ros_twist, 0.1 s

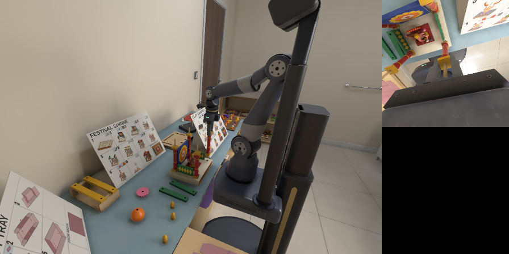R 267 -70 219, 0 0 -100, 0 -100 0, 25. Base. Camera -4 801 632, 37 -84 -39, -91 -42 3

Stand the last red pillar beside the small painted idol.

twist: {linear: {x: -0.002, y: 0.002, z: -0.030}, angular: {x: 0.00, y: 0.00, z: 0.00}}
gripper: {position: 0.000}
cmd_vel: {linear: {x: 0.000, y: 0.000}, angular: {z: 0.00}}
